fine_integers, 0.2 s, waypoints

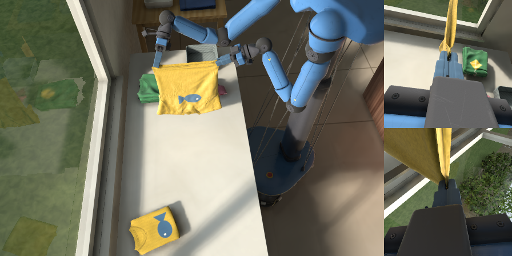R 710 -98 497, 43 66 -61, -2 69 73, 4. L 419 -40 495, 91 -16 -37, -17 -99 0, 5. Base. Camera 750 1098 1676, -9 -56 -83, -97 22 -5
71012,-9843,49747,2149,24963,10826,363,41934,-4013,49491,25160,-2180,17028,451,0,0,0

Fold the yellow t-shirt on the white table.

71090,-9660,49742,2146,24952,10795,561,41919,-3818,49489,25163,-2170,16996,648,-904,-2181,13
